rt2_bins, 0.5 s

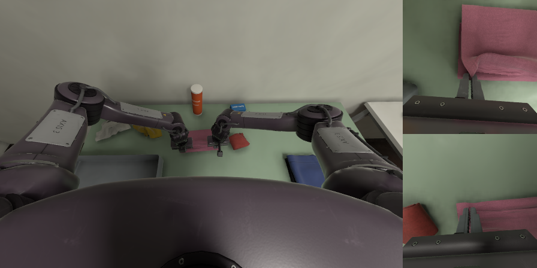R 428 -86 40, 6 1 -100, -9 100 1, 3. L 411 102 40, 6 0 -100, 9 -100 0, 5. Base. Head 0 62. Camera 121 0 783, 47 0 -89, 0 -100 0

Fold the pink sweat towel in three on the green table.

0 126 127 128 128 128 128 255 127 128 128 128 129 128 239 128 128 128 128 128
